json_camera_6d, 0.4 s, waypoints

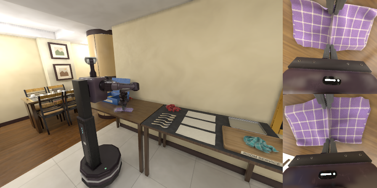R -262 223 1564, 4 93 38, 100 0 -9, 3. L -252 196 1666, 2 99 15, -100 0 10, 2. Base. Camera 656, -3 -96 -26
{"right": {"position": [-0.262, 0.223, 1.564], "rotation": [0.087, -0.379, 0.921, 0.996, 0.000, -0.094], "gripper": 0.003}, "left": {"position": [-0.252, 0.196, 1.666], "rotation": [-0.094, 0.148, -0.985, -0.995, 0.003, 0.096], "gripper": 0.002}, "base": [0.000, 0.000, 0.000]}

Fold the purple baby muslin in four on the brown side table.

{"right": {"position": [-0.263, 0.200, 1.556], "rotation": [0.086, -0.379, 0.922, 0.996, 0.000, -0.092], "gripper": 0.000}, "left": {"position": [-0.252, 0.172, 1.659], "rotation": [-0.095, 0.145, -0.985, -0.995, 0.002, 0.096], "gripper": 0.000}, "base": [0.000, 0.000, 0.000]}
